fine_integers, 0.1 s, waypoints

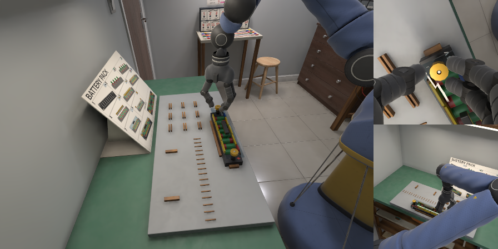R 493 -555 912, 0 0 -100, -50 87 0, 26, tips 0 -25 177, 15 23 178, -15 24 178. Base. Camera 930 -92 1332, -40 -66 -64, -83 55 -5
49326,-55491,91243,-8157,30336,-54,2578,0,-2480,17654,1517,2299,17765,-1517,2398,17773,0,0,0

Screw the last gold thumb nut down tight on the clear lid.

49405,-55311,91255,-16628,26661,-13,2589,0,-2397,17648,1517,2296,17758,-1517,2407,17768,-1,0,1
